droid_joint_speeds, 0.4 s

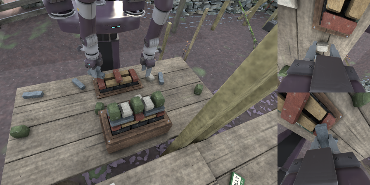R joints -30 42 28 123 1 -14 -29, 265 -70 922, 0 -1 -100, 85 -53 0, 33. L joints 13 29 59 104 0 -11 -91, 270 237 892, -1 0 -100, -98 -21 1, 47. Torso joints 856. Base. Camera 877 -15 1513, -57 21 -79, 24 97 8

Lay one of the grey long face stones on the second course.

[-0.40, 0.03, -0.14, -0.19, 0.06, 0.28, -0.09, 0.76, 0.33, 0.10, -0.03, -0.12, 0.02, 0.05, 0.36, 0.50, 0.000, 0.000, 0.000, 0.000]
